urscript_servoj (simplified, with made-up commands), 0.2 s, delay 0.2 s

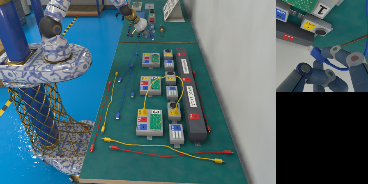R joints -55 38 -25 109 -40 -6 -10, 574 325 171, 60 26 -75, -12 96 24, 20, tips 0 28 101, 13 0 145, -13 0 145. Torso joints 590. Base. Camera 583 -1094 780, -6 79 -61, 100 6 -2
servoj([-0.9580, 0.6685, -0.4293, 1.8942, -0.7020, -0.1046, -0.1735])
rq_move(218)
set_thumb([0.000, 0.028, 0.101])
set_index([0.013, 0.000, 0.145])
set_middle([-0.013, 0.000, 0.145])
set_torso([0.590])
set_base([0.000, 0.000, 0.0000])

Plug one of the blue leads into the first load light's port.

servoj([-1.0465, 0.7535, -0.6018, 1.8561, -0.3673, -0.1214, 0.0775])
rq_move(245)
set_index([-0.003, -0.002, 0.137])
set_middle([0.004, -0.002, 0.137])
set_base([0.000, 0.000, 0.0001])
